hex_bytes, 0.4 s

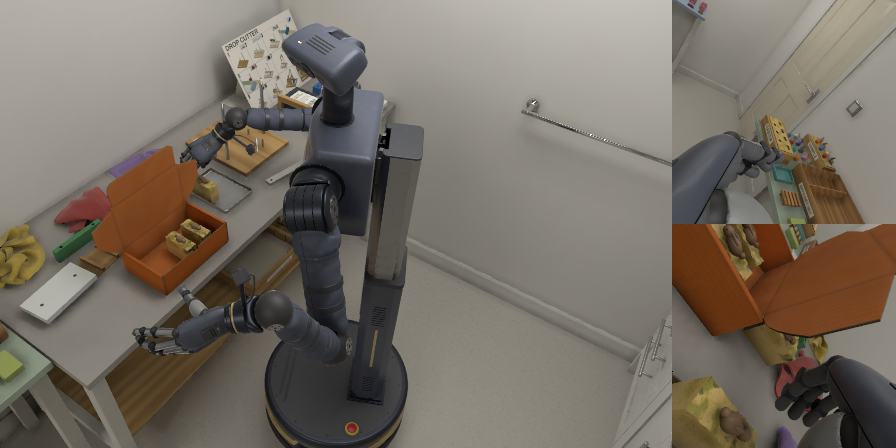R -405 1201 1449, -45 87 20, -57 -10 -82, 44, tips 15 17 124, 21 76 125, 4 76 125, -13 77 122, -28 79 109. L -294 899 652, -80 25 54, 54 -7 84, 96, tips 15 12 123, 21 -106 124, 4 -106 125, -13 -107 122, -28 -104 102. Base. Camera 1312, 3 70 71, 100 -4 0

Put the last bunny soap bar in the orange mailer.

8D97C78D882F7FC88A89E800800800800800800800800800800800800800800800800800800800800800000800800800800800800800800800800800800800800800800800800
